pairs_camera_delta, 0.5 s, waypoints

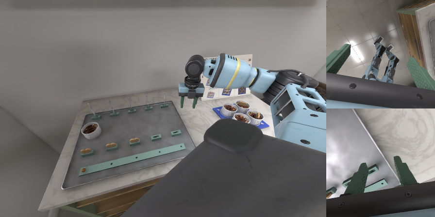R 129 -16 599, 0 74 67, 100 4 -5, 51. L -395 234 41, 0 75 66, 36 -62 70, 110. Base. Head -39 42. Camera 537, 0 -74 -67

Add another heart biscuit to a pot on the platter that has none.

R: position x=-176 y=+73 z=-42 rotation rx=-0.5 ry=-8.8 rz=-7.9 | L: position x=+0 y=+0 z=+0
